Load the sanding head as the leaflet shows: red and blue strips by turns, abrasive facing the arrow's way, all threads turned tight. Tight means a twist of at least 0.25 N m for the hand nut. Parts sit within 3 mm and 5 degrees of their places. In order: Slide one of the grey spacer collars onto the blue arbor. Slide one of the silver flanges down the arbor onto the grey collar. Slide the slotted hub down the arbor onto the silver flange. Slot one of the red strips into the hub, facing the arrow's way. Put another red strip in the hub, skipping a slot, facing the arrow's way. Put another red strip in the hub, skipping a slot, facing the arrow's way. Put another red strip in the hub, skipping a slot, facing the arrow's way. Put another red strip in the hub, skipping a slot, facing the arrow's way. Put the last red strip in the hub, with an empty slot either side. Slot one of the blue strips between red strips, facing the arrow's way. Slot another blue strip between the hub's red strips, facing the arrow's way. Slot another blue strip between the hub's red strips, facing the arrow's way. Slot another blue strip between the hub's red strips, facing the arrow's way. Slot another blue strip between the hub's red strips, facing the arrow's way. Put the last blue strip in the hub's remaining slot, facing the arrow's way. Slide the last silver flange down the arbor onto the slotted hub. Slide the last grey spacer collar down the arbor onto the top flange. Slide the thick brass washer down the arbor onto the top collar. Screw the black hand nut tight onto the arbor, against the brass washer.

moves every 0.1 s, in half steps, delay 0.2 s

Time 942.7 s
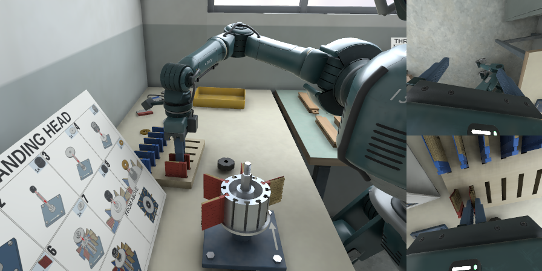C527 R486600417500600500515500599006e526535480 L624572238500600499410500543110e563495276

R500436497
R506418487500492500500e503462490
R515406468500482500500e499454479
R529418438500464500500e487458462
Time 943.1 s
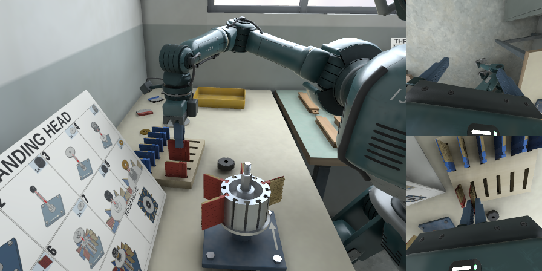C527 R487587417500600500514500599006e527532480 L624572238500600499410500543110e563495276

R541438407500448500500e475464444
R546452391501438498500e466468424
R543462386500434497500e465474416
R538474382498430499500e465482406
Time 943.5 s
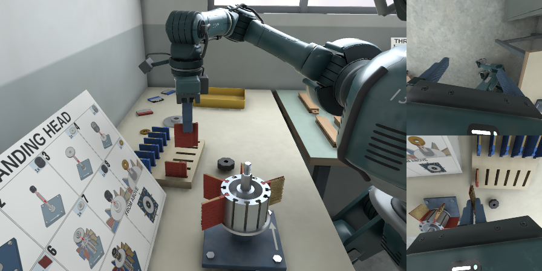C527 R494571401499600500483499599006e524522471 L624572238500600499410500543110e563495276

R530486378498428499500e469490398
R527496376498428499500e473496389
R527500376500426500500e480504387
R534502381499424502500e490504390
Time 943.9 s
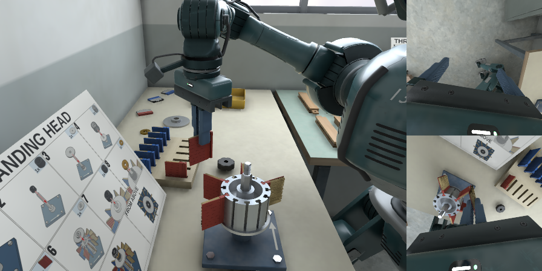C527 R502566371501600501429500571006e515518444 L624572238500600499410500543110e563495276

R545504392497424500500
R560506428497434500500
R567510464498448499500
R551514487500466500500
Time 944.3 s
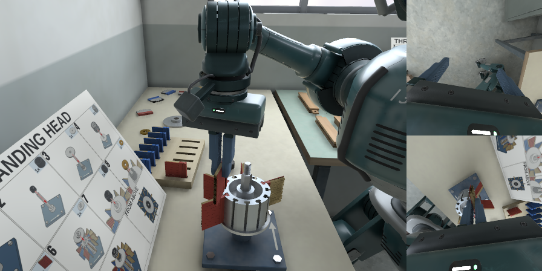C527 R511566350500600501404500528006e514519426 L624572238500600499410500543110e563495276

R529516495500482500500
R511512499
hold
hold
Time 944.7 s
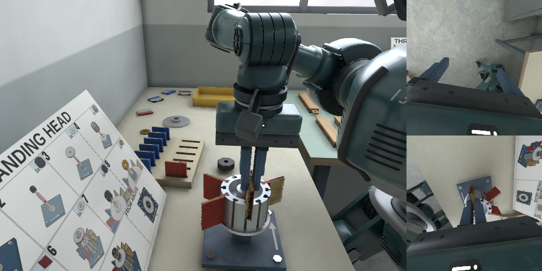C527 R520569347500600500400500506006e514520421 L624572238500600499410500543110e563495276

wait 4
R500502500
R498506499
R498510499
R500512500
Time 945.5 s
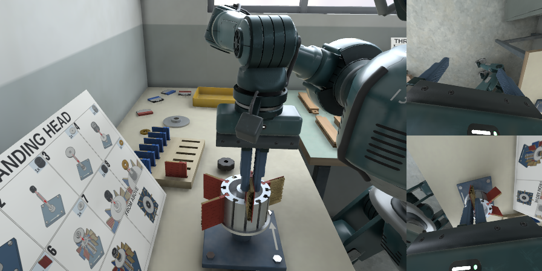C527 R520569347500600500400500506006e514521421 L624572238500600500410500543110e563495276

R500508500
R500504500
hold
hold
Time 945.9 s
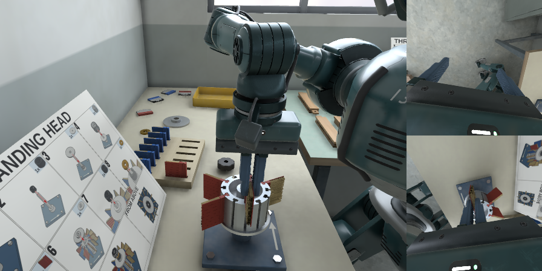C527 R520572347500600501400500506006e514522421 L624572238500600499410500543110e563495276

hold
R500518500
R500536500
R500548500500498500500
R502552501500496500500
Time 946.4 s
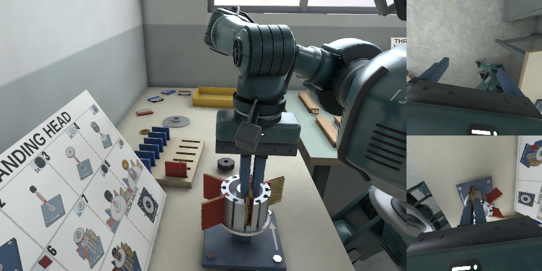C527 R520573347500600500400500506006e513523421 L624572238500600499410500543110e563495276

R503544500
R502530501500498500513
R500514500e500500500
hold
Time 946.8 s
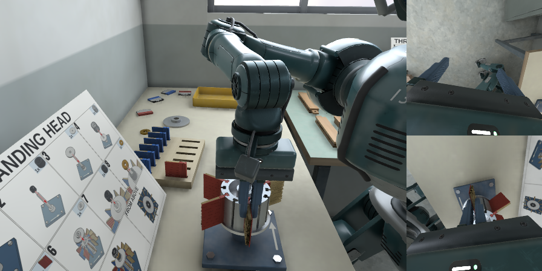C527 R520584347500600500400500505006e512528421 L624572238500600500410500543110e563495276

hold
R500496500
R500480500
R496464499500504500500
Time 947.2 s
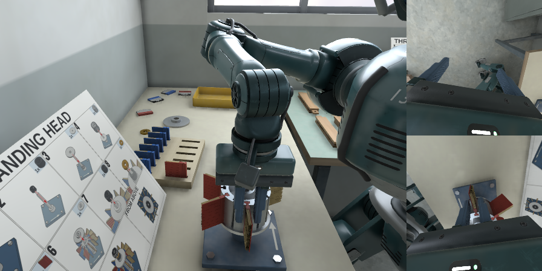C527 R520585347500600500400500504019e512528421 L624572238500600499410500543110e563495276

R473452504500520500500
R450450514500540500500
R430468546500566500500
R424492580500588500500
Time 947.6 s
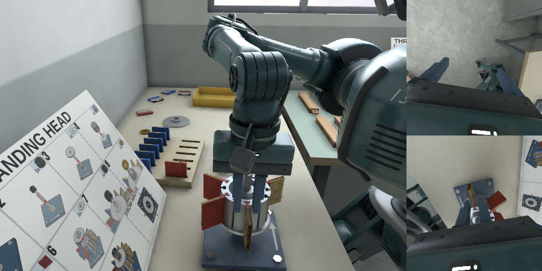C527 R516577348500600500401500515019e513524423 L624572238500600500410500543110e563495276

R434502608500598500500e506488602
R448506623502598501500
R456506626502594501500
R457510627502592501500
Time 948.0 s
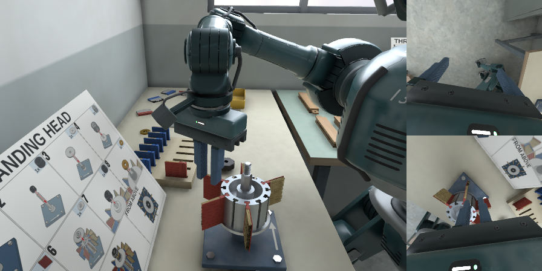C527 R503575364500600500425500566019e513522438 L624572238500600500410500543110e563495276

R457526622500584500500
R457542609500572500500e529518582
R461558587502552501500
R469564565502532501500
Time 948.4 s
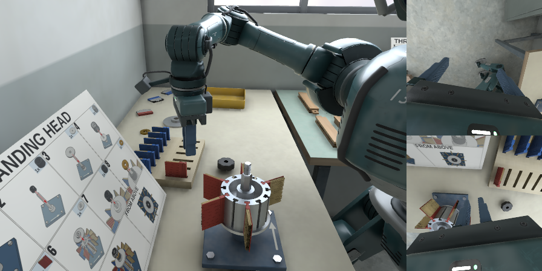C527 R493578391500600500485500599019e518524462 L624572238500600500410500543110e563495276

R478554544501516498500
R484536526500510500500
R493518512
hold
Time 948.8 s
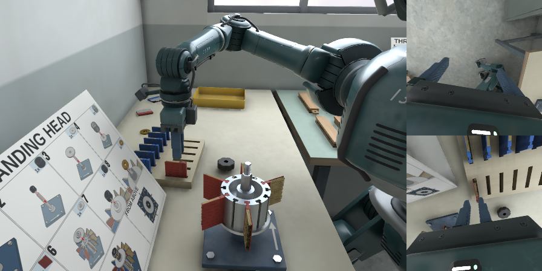C527 R486590406501600500513500599019e522530472 L624572238500600500410500543110e563495276

hold
hold
hold
R501516498
R501532498
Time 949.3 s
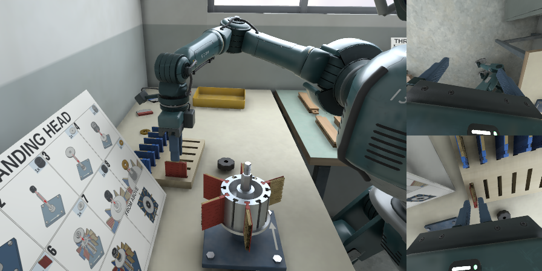C527 R485593408500600500515500599019e522531473 L624572238500600500410500543110e563495276

R500536500
R500528500500500500481
R500518500
hold
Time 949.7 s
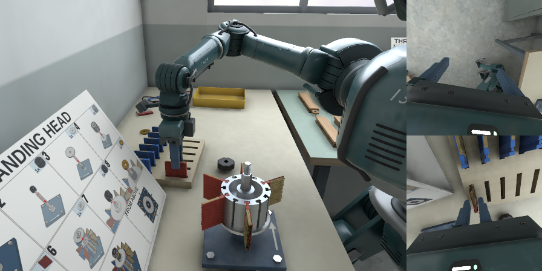C527 R485599408500600500515500599019e521533472 L624572238500600499410500543110e563495276

hold
hold
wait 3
R500496500
R500484500
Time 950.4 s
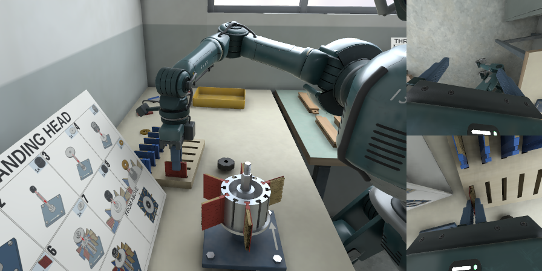C527 R485600408500600500515500599006e521534472 L624572238500600499410500543110e563495276

R500468500
R500448500
R501434498500504500500e507466495
R509418489500518500500
